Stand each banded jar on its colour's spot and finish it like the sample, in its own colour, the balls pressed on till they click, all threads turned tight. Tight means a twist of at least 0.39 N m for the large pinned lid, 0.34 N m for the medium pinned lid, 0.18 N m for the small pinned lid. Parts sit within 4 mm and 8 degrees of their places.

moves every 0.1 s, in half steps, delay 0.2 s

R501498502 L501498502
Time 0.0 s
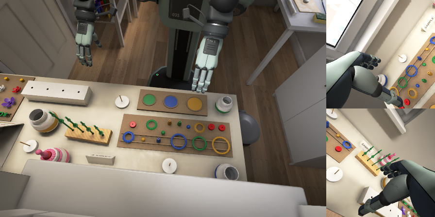C562 R439619371500600500477500403080t513490603i518589604m503590605r489590602e489541435 L530599333499600499522501597081t513510603i518411604m503411605r489410602e587544403

hold
Li501500500r500509501
Lm501500500r500536496
Li502500500m502500500r502554473
Lr502545457
Lr502522462
Lr501504480
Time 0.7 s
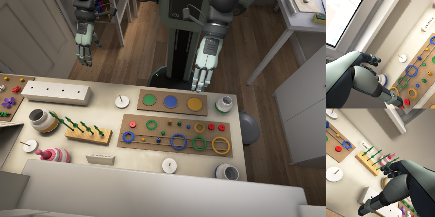C562 R439619371500600500477500403080t513490603i518589604m503590605r489590602e489541435 L530599333499600500522501597081t513510603i519411604m504411605r489445597e586544403

Lr500501493
Li500501501r500499495
R495504514500494500500 L514514506500502500500t500497501i500506501m500504500
R488512532500484500500 L535538513500508500500t500493501i500507501m500507500
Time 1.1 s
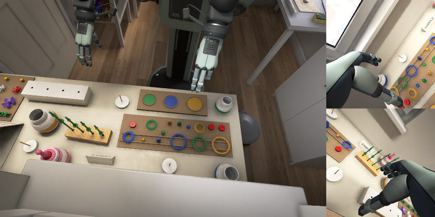C562 R439619371500600500477500403080t513490603i518589604m503590605r489590602e489541435 L530599333499600500522501597081t513511603i520411604m505411605r492467559e586544403

R486514545498476501500 L551556521500514500500t500490501i500504500m500510500
R483516550498470501500 L565570526500518500500t500494500i500499499m500505500
R481518553500466500500 L570576526498522501500t500495500i500497498m500505500
R481520553502466499500e439500506 L567576525498524501500t500498500i501497498
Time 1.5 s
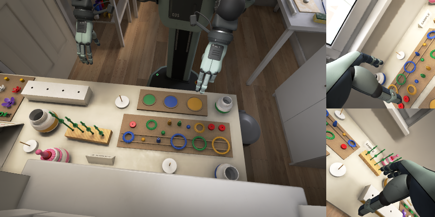C562 R437621376500600500485500401080t513490603i518589604m503590605r489590602e484539437 L534605334500600500526500596076t513506604i519420607m505415605r491466556e596546403

R481518551500466500500e448508493 L567576525500522500500i501497498
R479518551500466500500e448510493 L567576525502522499500i501497498
R480518549500472500500 L567576525500522500500t500495501i500494499m500502500
R483516544500478500500 L568576527500522500500t500481500i500501500m500509499r500500498
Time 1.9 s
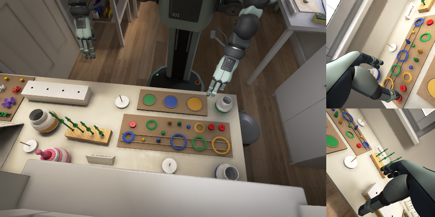C562 R432626388500600499514499401080t513490603i518589604m503590605r489590602e472539438 L552624340500600499544501590066t513500604i520421607m505422605r491466556e616554402

R490508530500486500500 L568576527501522502500t500501500i500496498m500499500r501500500
R497502513 L567574525500522500500i500500499m500497500r500500501e576580519
L560564521500518500500i500500498r500500501e560572521
L546550516500510500500i500503499e541554520
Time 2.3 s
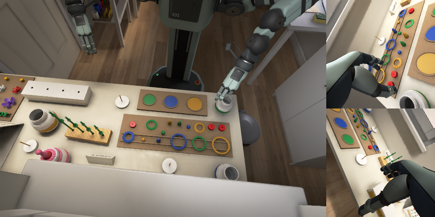C562 R429629397500600499531499405080t513490603i518589604m503590605r489590602e463540440 L566642345499600499558501581053t513489605i520420607m505427605r492466555e633568405

L526530512t500494500i500501500m500503500
Lt500501500i500502500m500500501
Lt500501500i500501500m500499500
hold
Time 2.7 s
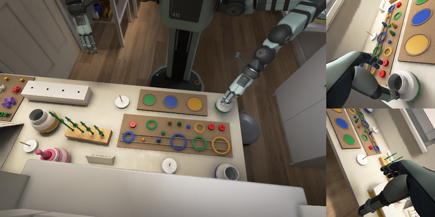C562 R429629397500600500531500405080t513490603i518589604m503590605r489590602e463540440 L577653348499600499565502576064t513498605i520421605m505422605r492466556e644581409

hold
hold
hold
R499498504 L501498504
hold
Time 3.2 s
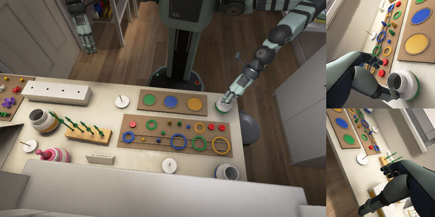C562 R429629397500600500531500405080t513490603i518589604m503590605r489590602e463540440 L577653348499600499565501576065t513499605i520422605m505421605r492466556e644581409

hold
hold
L502516501
L506536500
L504542501
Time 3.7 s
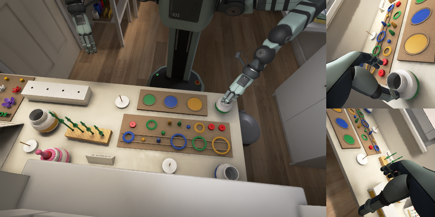C562 R429629397500600499531499405080t513490603i518589604m503590605r489590602e463540440 L577653349499600499565501576065t513499605i520422605m505421605r492466556e644581409

L502538501
L501528502498502501500
L499518502
L499510502
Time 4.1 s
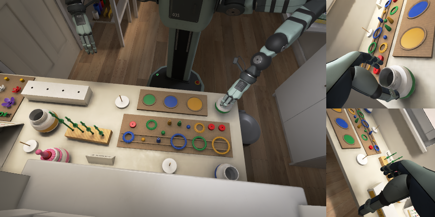C562 R429629397500600500531500405080t513490603i518589604m503590605r489590602e463540440 L578662348500600499565501576065t513499605i520422605m505421605r492466556e644584407

hold
hold
Li500503500m500502500
Lt500496500i500506500m500505500
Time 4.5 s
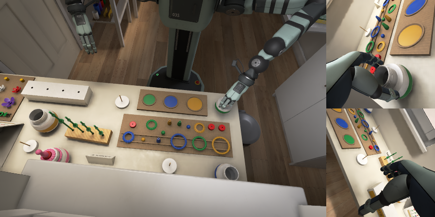C562 R429629397500600499531500405080t513490603i518589604m503590605r489590602e463540440 L578665348499600498566502575065t513499605i520422605m505421605r492466556e644585406

Li500506500m500505500
Li500506500m500505500
Lt500497500i500506500m500505500
Lt500497500i500505500m500505500
Lt500497500i500505500m500505500
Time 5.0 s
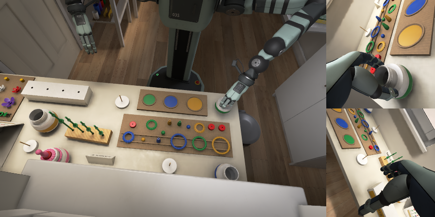C562 R429629397500600499531500405080t513490603i518589604m503590605r489590602e463540440 L578665348499600498566502575055t513496605i520429605m505427605r492466556e644585407

L501498502t500497500i500505500m500505500
Lt500496500i500505500m500505500
Li500505500m500505500
Lt500496500i500505500m500505500
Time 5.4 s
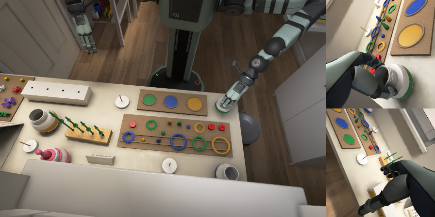C562 R429629397500600500531500405080t513490603i518589604m503590605r489590602e463540440 L578665348499600498566502575045t513492605i520435605m505433605r492466556e644585407

Lt500501500i500499500m500505500
Li500501500m500501500
Lt500491499i500504499m500503499r500500499
Lt501480497i499509498m500506497r500500497
Lt502475496i499511498m500510497
Lt501484498i499507499m500507498
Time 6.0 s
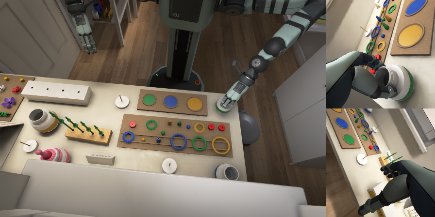C562 R429629397500600499531500405080t513490603i518589604m503590605r489590602e463540440 L578665348499600498566502575040t513491605i520438605m505438605r492466555e644585407

Lr500500498
Lr500500498
Li499508498r500500498
hold
L497494503r500500498
L487474504
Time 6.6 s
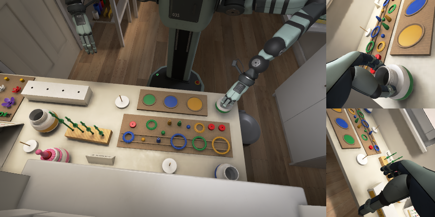C562 R429629397500600499531500405080t513490603i518589604m503590605r489590602e463540440 L578665348499600498566502575039t513489605i520438605m505438605r492466551e644585407

L470454504500502500500
L439454506500508500500r500499498
L410464510500516500500t501483498i499509499m500508498
L397474512500520500500t501480496i499510498m500509497
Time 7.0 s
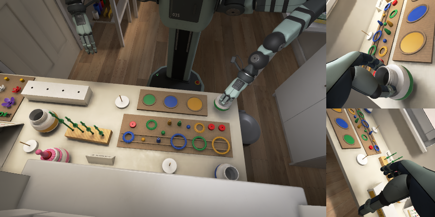C562 R429629397500600499531500405080t513490603i518589604m503590605r489590602e463540440 L573658349499600498567502574039t513489605i520438605m505438605r492466549e642582406

L395480512500520500500t501478496i498511498m500510497r500499499
L396482514500520500500
L396482514500522500500r500499499e419478456
L397482512500522500500
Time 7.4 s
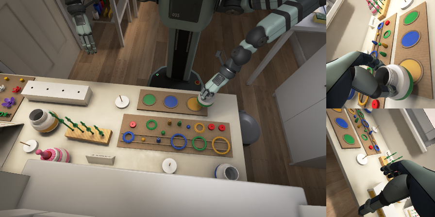C562 R429629397500600500531500405080t513490603i518589604m503590605r489590602e463540440 L550653351499600499577501564038t513489605i520439605m505438605r492465547e626570395

L397484512500520500500
L395484512498520501500
L398484514499520502500
L397484512501520502500
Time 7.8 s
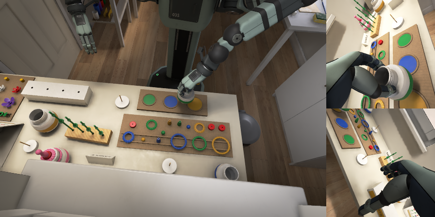C562 R429629397500600500531500405080t513490603i518589604m503590605r489590602e463540440 L527650354500600499587501550038t513489605i520438605m505438605r492464547e608565387

L397486512500520500500
L399486511498520501500
L404486512500518500500e423514490
L422488509501512502500
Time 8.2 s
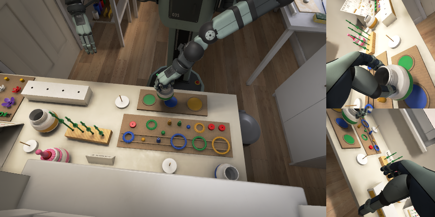C562 R428629397500600499531500405080t513490603i518589604m503590605r489590602e463540440 L503647356500600499593501536038t513489605i520438605m505438605r492464547e588564383

L444492507
L472494506
L495498504
L502498501
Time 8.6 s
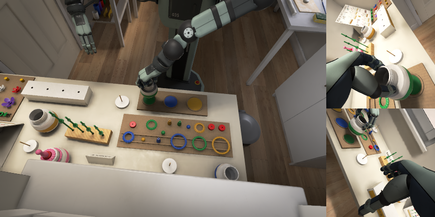C562 R428629397500600500531499405080t513490603i518589604m503590605r489590602e463540440 L487645358499600500596501529038t513489605i520438605m505438605r492464547e574566382

hold
hold
hold
L504498501
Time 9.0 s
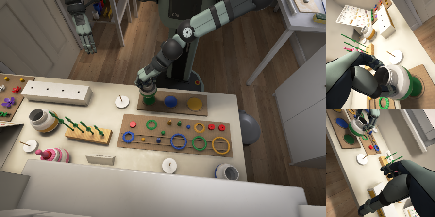C562 R428629397500600499531499405080t513490603i518589604m503590605r489590602e463540440 L487645358499600499596501529038t513489605i520438605m505438605r492464547e573566382

hold
L504498499
hold
L502498501
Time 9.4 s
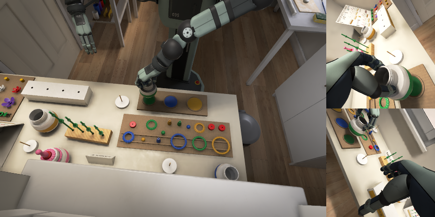C562 R428629397500600499531499405080t513490603i518589604m503590605r489590602e463540440 L487645358499600499596501529038t513489605i520438605m505438605r492464547e573566382

hold
L503510503
L503536503502500499500
L501554504
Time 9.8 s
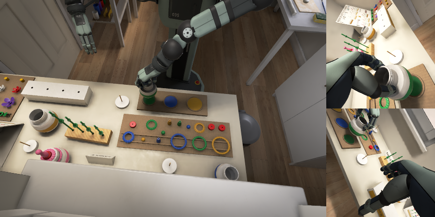C562 R428629397500600499531499405080t513490603i518589604m503590605r489590602e463540440 L487645358499600499596502529038t513489605i520438605m505438605r492464547e573566382

L501558502501500502500
L502552501
L504540501
L502522501t501489499i500506499m500505499
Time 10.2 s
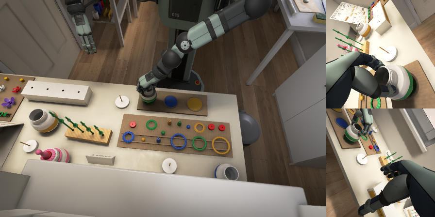C562 R428629397500600500531499405080t513490603i518589604m503590605r489590602e463540440 L487657358499600500596501529038t513489605i520438605m505438605r492464547e571572379

Lt500499500i500501500m500501500
Lt500501500i500499500m500499500
hold
Lt500501500i500499500m500499500
Li500499500m500499500
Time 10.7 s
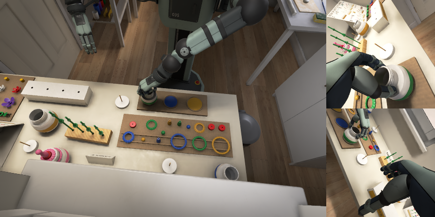C562 R428629397500600499531499405080t513490603i518589604m503590605r489590602e463540440 L487662358498600500596502529041t513491605i520437605m505437605r492464547e570575378

Lt500503500i500495500m500496500
Lt500503500i500496500m500496500
Lt500502500i500496500m500496500r500501502
Lt500499500i500497500r500501504
Lt500497500r500501504
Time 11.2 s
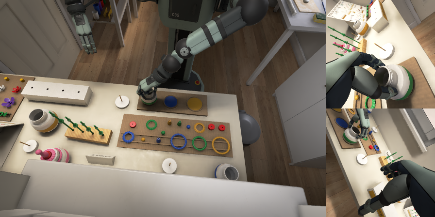C562 R428629397500600499531499405080t513490603i518589604m503590605r489590602e463540440 L487662358498600500596501529048t513494605i520433605m505433605r492464547e570575378

Lm500499500r500501505
Lr500501504
Lr500501504
hold
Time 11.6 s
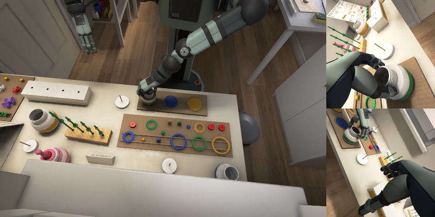C562 R428629397500600499531499405080t513490603i518589604m503590605r489590602e463540440 L487662358498600500596501529048t513492605i520431605m505431605r492466552e570575378

L504486501t500503500i500496500m500496500
L507462496t500507500i500492500m500492500
L524456481500494500500t500510500i500490500m500489500
L548470458500486500500t500511500i500490500m500489500
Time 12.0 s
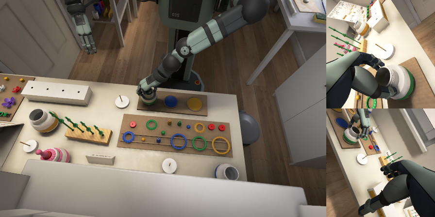C562 R428629397500600500531499405080t513490603i518589604m503590605r489590602e463540440 L487660358498600500596501529051t513493605i520429605m505429605r492466555e570575378

L566488438500478500500i500493500
L573498432500474500500e548508493
L571504433500474500500e545512492
L569506435500474500500e538512494
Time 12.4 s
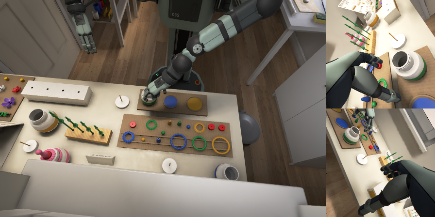C562 R428629397500600499531499405080t513490603i518589604m503590605r489590602e463540440 L498654347498600500591501541075t513504605i520417605m505417605r492466555e578571379

L569506435498474501500e534512495
L569508435499474498500e529516494
L569510435499474498500e526516495
L569514435500474500500
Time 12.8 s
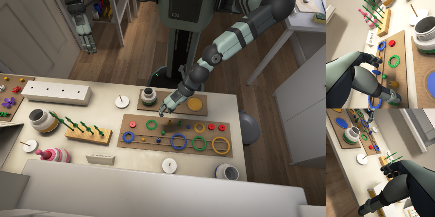C562 R428629397500600499531499405080t513490603i518589604m503590605r489590602e463540440 L514656332498600499581502558076t513505605i520416605m505417605r492466555e587573378

L569514435498474501500
L570514437498474499500
L568516438499474498500
L564520439500474500500
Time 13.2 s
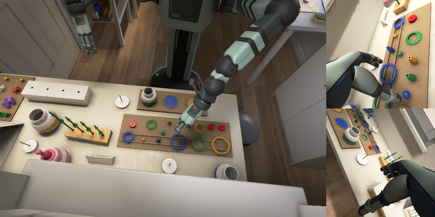C562 R428629397500600499531499405080t513490603i518589604m503590605r489590602e463540440 L529659317499600499568502573076t513505605i520416605m505416605r492466555e593577377

L556522447498480501500
L542522464
L525516479500498500500
hold
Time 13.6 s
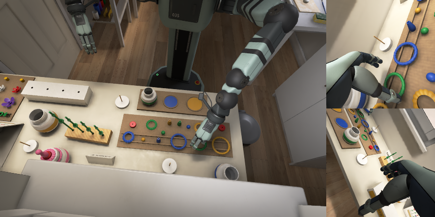C562 R429629397500600499531499405080t513490603i518589604m503590605r489590602e463540440 L542664304499600499555502584076t513505605i520416605m505416605r492466555e595582375

L501500502
hold
hold
hold
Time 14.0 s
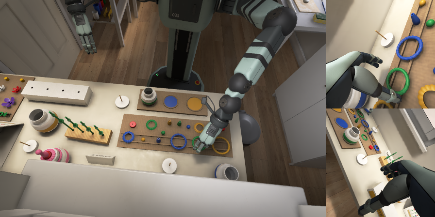C562 R428629397500600499531499405080t513490603i518589604m503590605r489590602e463540440 L544665302499600499555501584076t513505605i520416605m505416605r492466555e595584374

hold
L499498502
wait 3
L501518504
L503536503498498499500
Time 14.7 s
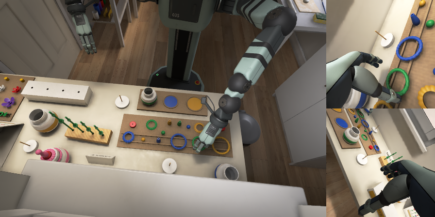C562 R429629397500600499531499405080t513490603i518589604m503590605r489590602e463540440 L544665302499600499555501584076t513505605i520416605m505416605r492466555e595584374

L503540503
L501536504500500500500
L501526502
L502518501
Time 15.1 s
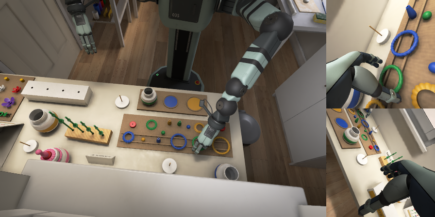C562 R429629397500600500531499405080t513490603i518589604m503590605r489590602e463540440 L544673303500600498554502584076t513505605i520416605m505416605r492466555e594588373

L502508501
hold
hold
Lt500497500i500503500m500504500
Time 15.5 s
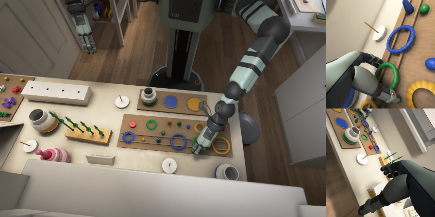C562 R429629397500600499531499405080t513490603i518589604m503590605r489590602e463540440 L544676302500600498554502584076t513505605i520416605m505416605r492466555e594590372

Lt500496500i500504500m500505500
L501500502t500496500i500504500m500505500
Lt500496500i500504500m500505500
L501498502t500496500i500504500m500505500
Li500504500m500505500
Lt500497500i500504500m500505500
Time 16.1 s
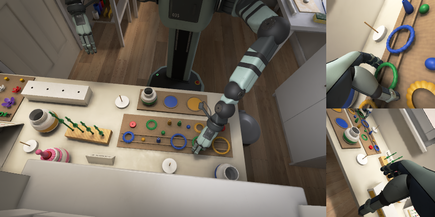C562 R429629397500600499531499405080t513490603i518589604m503590605r489590602e463540440 L544676302500600498554502584066t513500605i520421606m505422605r492466555e594591372

Lt500501500i500504500m501500500
Li500504500m500499500
Li500499500
Lt500495500i499500500m500503500
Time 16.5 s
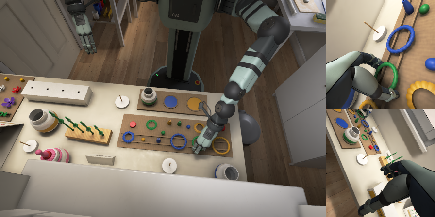C562 R429629397500600499531499405080t513490603i518589604m503590605r489590602e463540440 L544676302500600498554502584060t513499605i520426606m505426605r492466555e594590372

Lt500490501i500502500m500505500r500500498
Lt500487500i500506500m500507499
Lt500489500i500506500r500500497
hold
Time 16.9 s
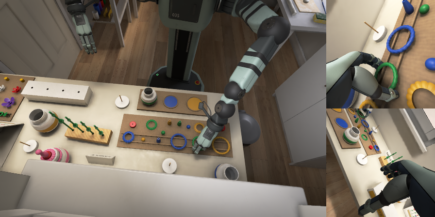C562 R429629397500600499531499405080t513490603i518589604m503590605r489590602e463540440 L544676302500600498554502584059t513498605i520426605m505426605r492466555e594590372

Lt501490500i499508500m500506500r500500498
Lt501491500i499509500m500505500r500500498
Lr500500498
Lt501490499i499509499r500500498
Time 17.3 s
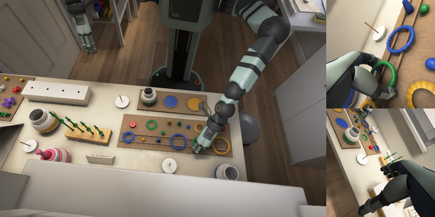C562 R429629397500600499531499405080t513490603i518589604m503590605r489590602e463540440 L544676302500600498554502584051t512493605i520428605m505432604r492466552e594590372

Lm500502500r500500498
Lt501489499r500499498
hold
L501496502
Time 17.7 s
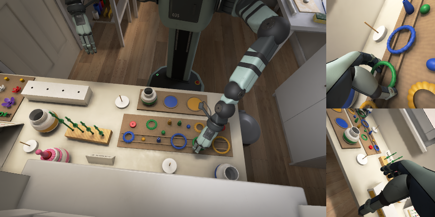C562 R429629397500600499531499405080t513490603i518589604m503590605r489590602e463540440 L544676302500600498554502584049t512493605i520430605m505434605r492466549e594590372

L501494502
L501494502i500506500r500499499
L501490502
L501482502
